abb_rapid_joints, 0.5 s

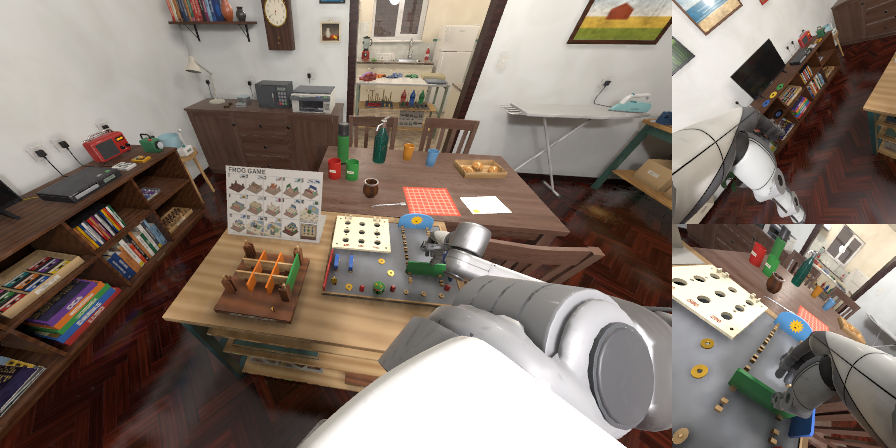R joints -48 52 17 127 19 -61 66, 262 -637 109, 0 0 -100, 66 -75 0, 21, tips 16 32 134, 26 69 135, 7 69 135, -11 43 71. L joints 119 128 -87 132 -86 84 -137, 352 419 493, 0 0 -100, -97 -26 0, 104, tips 9 10 133, 25 -112 135, 6 -113 135, -11 -113 131. Torso joints 793. Base. Head -42 42. Camera 112 -56 718, 55 -50 -67, -67 -74 0
T_ROB_R: MoveAbsJ [-48.1,51.7,17.4,127.1,19.4,-60.5,66.1], vmax, fine, tool0;
T_ROB_R: g_MoveTo 20.6;
T_ROB_R: Set_thumb [15.5,32.2,134.3];
T_ROB_R: Set_index [25.6,69.1,135.0];
T_ROB_R: Set_middle [7.1,68.8,134.7];
T_ROB_R: Set_ring [-10.7,43.2,71.3];
T_ROB_L: MoveAbsJ [119.2,128.3,-87.3,132.3,-85.6,84.3,-137.2], vmax, fine, tool0;
T_ROB_L: g_MoveTo 103.7;
T_ROB_L: Set_thumb [8.8,9.9,133.1];
T_ROB_L: Set_index [24.9,-112.5,134.8];
T_ROB_L: Set_middle [6.5,-112.6,135.3];
T_ROB_L: Set_ring [-11.4,-113.2,131.3];
Set_torso [792.6];
Set_base [0.0,0.0,0.0];
Set_head [-42.0,42.1];

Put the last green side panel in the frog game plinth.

T_ROB_R: MoveAbsJ [-47.7,51.3,17.0,126.6,18.9,-60.2,66.0], vmax, fine, tool0;
T_ROB_R: Set_thumb [15.4,31.4,134.1];
T_ROB_R: Set_ring [-10.8,43.5,70.6];
